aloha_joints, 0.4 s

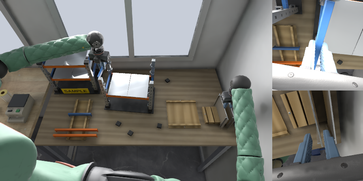R joints 8 54 5 94 49 -104 173, 651 -732 190, 1 -9 -100, 10 -99 9, 24. L joints 77 30 -82 98 -101 93 61, 782 29 311, 0 0 -100, -11 -99 0, 11. Torso joints 910. Base. Camera 51 -285 1107, 58 9 -81, 11 -99 -3
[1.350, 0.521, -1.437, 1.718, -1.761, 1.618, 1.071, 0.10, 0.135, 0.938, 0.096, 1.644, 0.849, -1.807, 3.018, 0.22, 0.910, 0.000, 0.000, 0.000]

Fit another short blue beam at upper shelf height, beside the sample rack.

[1.343, 0.512, -1.432, 1.725, -1.768, 1.621, 1.187, 0.00, 0.135, 0.939, 0.096, 1.644, 0.849, -1.807, 3.018, 0.22, 0.910, 0.000, 0.000, 0.000]
